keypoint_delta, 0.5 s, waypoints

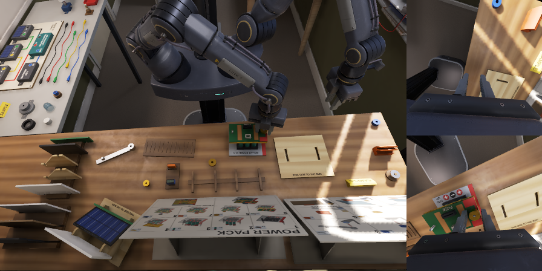R 137 718 413, 0 100 0, 95 0 -30, 32. L 374 677 484, 0 100 0, 17 0 -99, 27. Base. Camera 1659, -10 87 49, 99 11 0

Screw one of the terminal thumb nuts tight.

R500499501513500447486500552 L500500500
